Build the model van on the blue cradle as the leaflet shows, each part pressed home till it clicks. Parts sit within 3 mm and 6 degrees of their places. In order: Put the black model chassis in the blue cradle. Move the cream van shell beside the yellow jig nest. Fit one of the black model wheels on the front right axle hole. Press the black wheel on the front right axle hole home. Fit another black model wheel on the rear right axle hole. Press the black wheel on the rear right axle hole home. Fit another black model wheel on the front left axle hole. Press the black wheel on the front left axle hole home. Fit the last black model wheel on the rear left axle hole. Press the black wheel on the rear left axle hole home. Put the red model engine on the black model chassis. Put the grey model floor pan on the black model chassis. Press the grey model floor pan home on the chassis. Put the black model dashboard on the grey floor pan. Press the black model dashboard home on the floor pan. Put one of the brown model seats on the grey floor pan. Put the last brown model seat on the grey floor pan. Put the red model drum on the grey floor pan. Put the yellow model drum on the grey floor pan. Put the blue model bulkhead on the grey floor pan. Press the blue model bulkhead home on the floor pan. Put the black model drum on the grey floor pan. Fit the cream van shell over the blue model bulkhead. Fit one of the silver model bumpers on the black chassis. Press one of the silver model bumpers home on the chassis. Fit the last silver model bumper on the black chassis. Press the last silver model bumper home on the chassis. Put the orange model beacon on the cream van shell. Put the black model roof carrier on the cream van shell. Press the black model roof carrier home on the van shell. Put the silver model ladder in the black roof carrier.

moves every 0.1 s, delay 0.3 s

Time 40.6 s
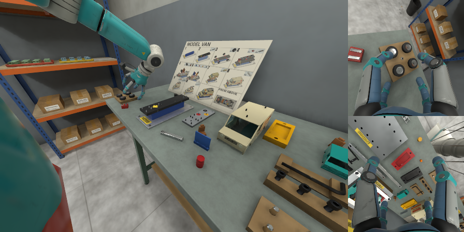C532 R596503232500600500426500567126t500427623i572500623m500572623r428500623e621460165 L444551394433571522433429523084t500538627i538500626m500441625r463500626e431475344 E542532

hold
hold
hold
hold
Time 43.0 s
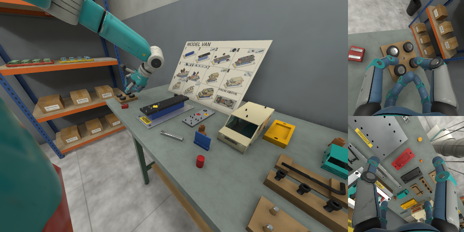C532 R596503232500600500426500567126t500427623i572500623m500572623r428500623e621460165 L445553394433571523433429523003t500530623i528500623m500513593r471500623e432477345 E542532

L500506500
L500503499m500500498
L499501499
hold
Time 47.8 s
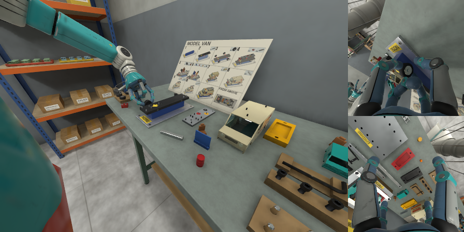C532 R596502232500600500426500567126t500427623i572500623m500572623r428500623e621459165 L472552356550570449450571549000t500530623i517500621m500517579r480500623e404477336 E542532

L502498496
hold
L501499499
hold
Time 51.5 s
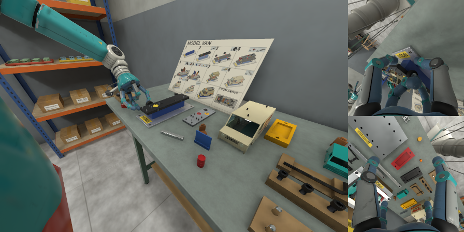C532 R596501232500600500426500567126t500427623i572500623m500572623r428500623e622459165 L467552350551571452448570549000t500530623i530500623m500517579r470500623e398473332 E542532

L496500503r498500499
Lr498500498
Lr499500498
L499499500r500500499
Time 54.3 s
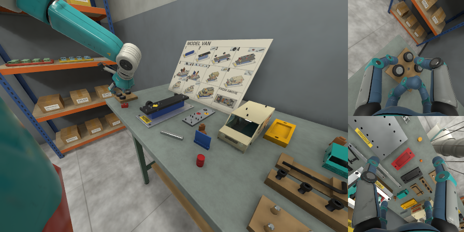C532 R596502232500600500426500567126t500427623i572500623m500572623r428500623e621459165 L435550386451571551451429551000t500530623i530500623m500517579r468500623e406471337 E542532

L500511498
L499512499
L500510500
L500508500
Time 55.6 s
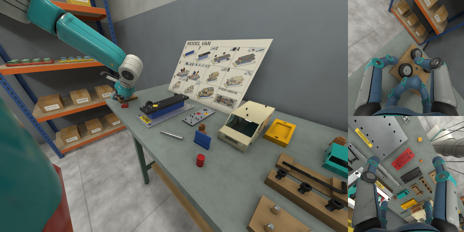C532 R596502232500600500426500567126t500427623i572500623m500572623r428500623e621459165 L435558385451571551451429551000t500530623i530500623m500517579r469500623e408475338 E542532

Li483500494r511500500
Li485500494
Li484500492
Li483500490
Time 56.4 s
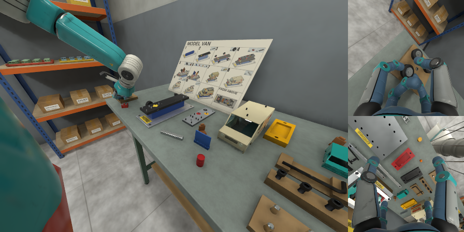C532 R596502232500600500426500567126t500427623i572500623m500572623r428500623e621459165 L435558385450571551451429551000t500530623i513500620m500517579r475500624e408475338 E542532

Li487500493
L502498502
L503488501
L507477501498501498500
L517475500493501493500
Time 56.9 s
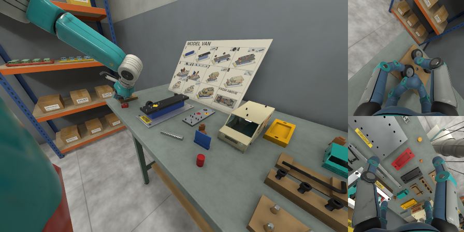C532 R596502232500600500426500567126t500427623i572500623m500572623r428500623e621459165 L435558385450571550451429551000t500530623i513500619m500517579r474500624e408475338 E542532

L526481497488500489500i491500495r511500496
L533486497482500485500i493500496r513500496
L537490497478500481500
L538492496476500478500
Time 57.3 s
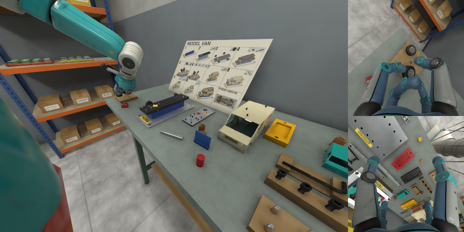C532 R596502232500600500426500567126t500427623i572500623m500572623r428500623e621459165 L442549384458579543445439558000t500530623i509500618m500517579r471500625e407470338 E542532

L537493496476501477500i493500497
L536494497475501476500
L536495497474500476500
L536496497475500476500
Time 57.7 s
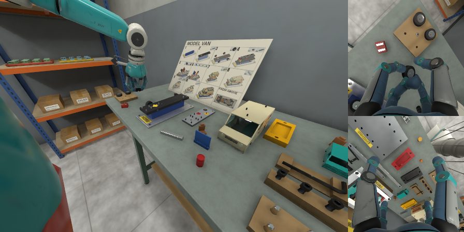C532 R596502232500600500426500567126t500427623i572500623m500572623r428500623e621459165 L459547382485598512433481572000t500530623i510500618m500517579r472500625e410469339 E542532

L537498496475501476500
L537500495476501477500
L537502496478501478500
L532508497482500482500
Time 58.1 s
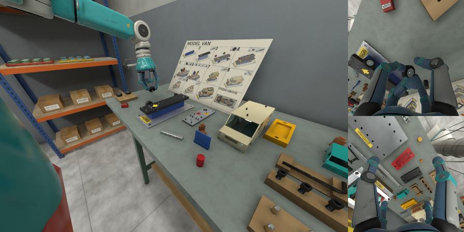C532 R596502232500600500426500567126t500427623i572500623m500572623r428500623e621459165 L476546380520595474436532570000t500530623i510500619m500517579r472500625e418477342 E542532

L524514497486500487500
L513515496492500492500
L506512495496499495500
L501507497
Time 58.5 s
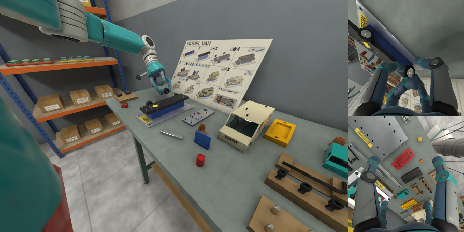C532 R596502232500600500426500567126t500427623i572500623m500572623r428500623e621459165 L490549378543575449450566556000t500530623i510500619m500517579r472500625e435490343 E542532

hold
hold
hold
L499498499500498500500
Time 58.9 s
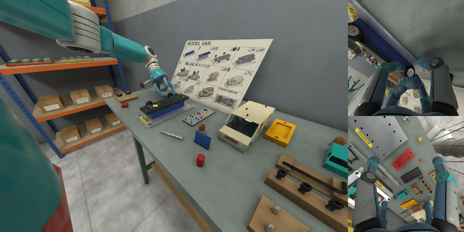C532 R596502232500600500426500567126t500427623i572500623m500572623r428500623e621459165 L492553377546571447453570553000t500530623i510500619m500517579r472500625e438494342 E542532

L499498498500496500500
L499498498500495500500
L500498498500495500500
L500498498500495499500
L500498497499494499500
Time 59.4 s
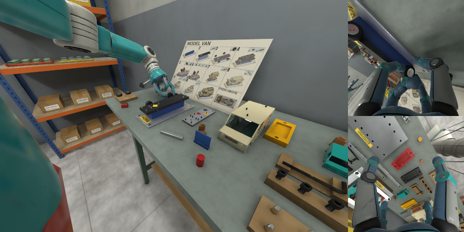C532 R596502232500600500426500567126t500427623i572500623m500572623r428500623e621459165 L492553377548571449450570551000t500530623i510500619m500517579r472500625e434493342 E542532

L500498498499494500500
L500498498500495500500
L500498498
L501498497
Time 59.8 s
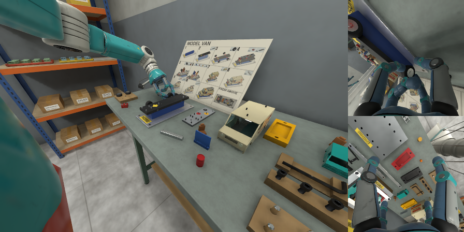C532 R596502232500600500426500567126t500427623i572500623m500572623r428500623e621459165 L493552376553570453447571546000t500530623i510500619m500517579r472500625e429493342 E542532

hold
L500499499
hold
hold
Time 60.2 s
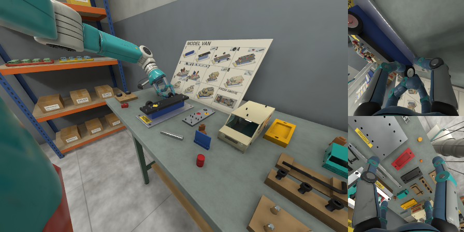C532 R596502232500600500426500567126t500427623i572500623m500572623r428500623e621459165 L493552375554571454445571544000t500530623i510500619m500517579r472500625e427493341 E542532

hold
L499499500499499499500
L500499499
L501499497
L502498496
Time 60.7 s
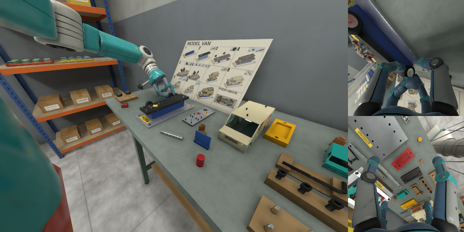C532 R596502232500600500426500567126t500427623i572500623m500572623r428500623e621459165 L493552375555570454445571544000t500530623i510500619m500517579r472500625e427493341 E542532

L502498496
L502499497
L502499497
L502498496
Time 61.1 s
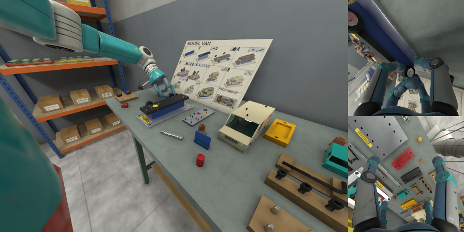C532 R596502232500600500426500567126t500427623i572500623m500572623r428500623e621459165 L494552374555570454446572543000t500530623i510500619m500517579r472500625e426493341 E542532

L502498496
hold
hold
hold
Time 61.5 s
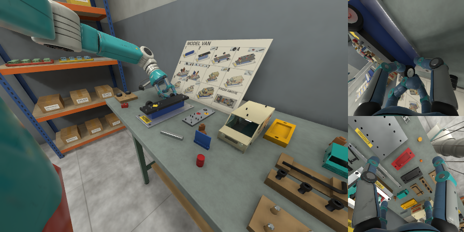C532 R596502232500600500426500567126t500427623i572500623m500572623r428500623e621459165 L495552373555570454445572543000t500530623i510500619m500517579r472500625e425493341 E542532

Li509500499r487500500
hold
Lr487500499
Li511500502r492500499
Li506500504r498500499
Li503500504r501500499
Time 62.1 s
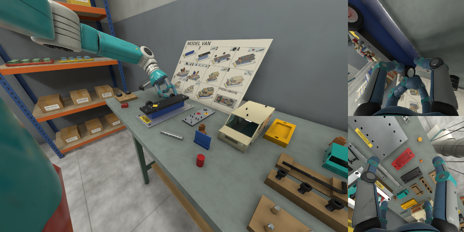C532 R596502232500600500426500567126t500427623i572500623m500572623r428500623e621459165 L495552373555570454445572543000t500530623i516500618m500517579r463500625e425493341 E542532

Li498500503
Li497500503
Li498500503
Li502500503
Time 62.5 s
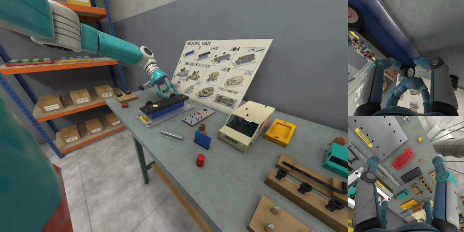C532 R596502232500600500426500567126t500427623i572500623m500572623r428500623e621459165 L495552373555570454445572543000t500530623i521500621m500517579r460500624e425493341 E542532

L502499498i506500502
L502499498500500500500i511500501
Li511500500
L500499500i510500500
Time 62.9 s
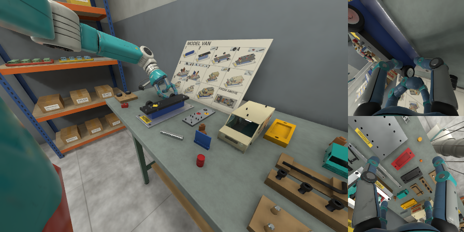C532 R596502232500600500426500567126t500427623i572500623m500572623r428500623e621459165 L495552373555570454445572543000t500530623i518500623m500517579r460500624e425493341 E542532

L497499501i512500500
L494499501i509500501
L492499500i500500501
L489498495i493500501
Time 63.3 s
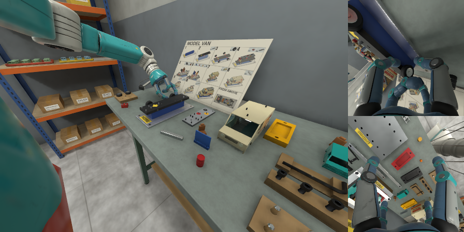C532 R596502232500600500426500567126t500427623i572500623m500572623r428500623e621459165 L495552374555570454445572544000t500530623i527500622m500517579r460500624e426493341 E542532

L487497489i491500500
L488498488e482492497
L492499490i496500500
L498498492
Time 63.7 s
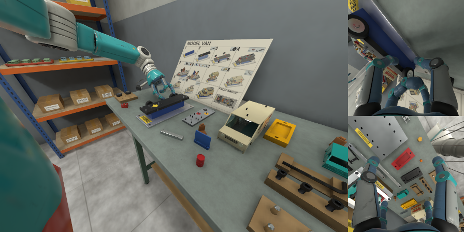C532 R596502232500600500426500567126t500427623i572500623m500572623r428500623e621459165 L490552372555570454445572543000t500530623i525500623m500517579r460500624e421492340 E542532

L503499493
L506499493r501500499
L507499491
L509498489r502500500
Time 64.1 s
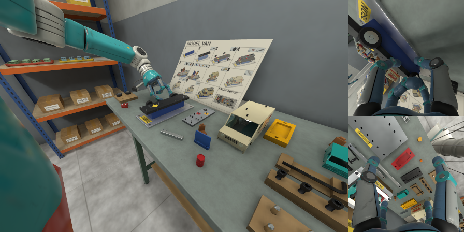C532 R596502232500600500426500567126t500427623i572500623m500572623r428500623e621459165 L488552369555570455445571543000t500530623i522500623m500517579r460500623e417489339 E542532

L510498489r504500501
L511498489i502500501r506500502
L510498490i503500502r509500503
L505498496i505500502r510500503
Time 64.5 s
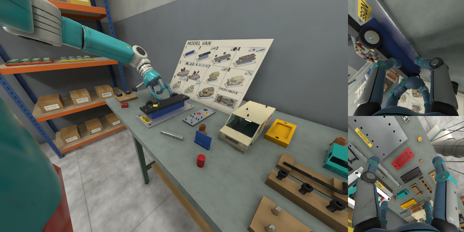C532 R596501232500600500426500567126t500427623i572500623m500572623r428500623e622459165 L489552368556571456444571543000t500530623i520500622m500517579r458500622e416489339 E542532

L499498501i506500503r511500502
L497499502i503500501r511500500
L496499503i499500499r509500497
Li497500498r498500497
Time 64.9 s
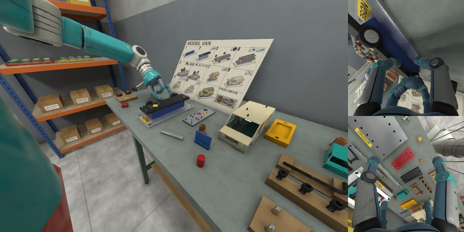C532 R596502232500600500426500567126t500427623i572500623m500572623r428500623e621459165 L488552369556570456444571543000t500530623i524500624m500517579r461500625e416489339 E542532

Lr494500498
Lr492500500
Li499500500
Lr496500500
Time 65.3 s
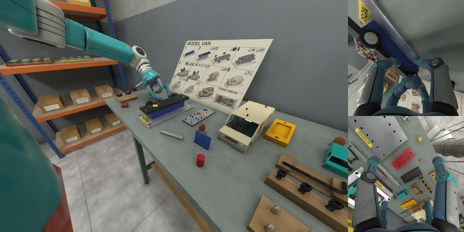C532 R596502232500600500426500567126t500427623i572500623m500572623r428500623e621459165 L487552370555570454445572543000t500530623i523500623m500517579r466500623e417490340 E542532

L501499501r498500500
L502500501
L502500501
L502499500
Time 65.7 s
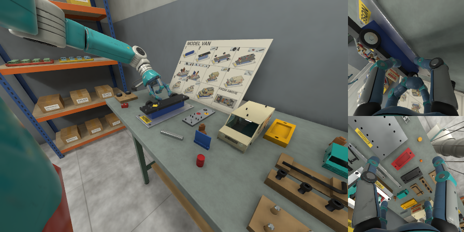C532 R596502232500600500426500567126t500427623i572500623m500572623r428500623e621459165 L488552370555570454445572543000t500530623i522500623m500517579r461500623e418490340 E542532

L503498497
L505498494
L506499492
L507499490
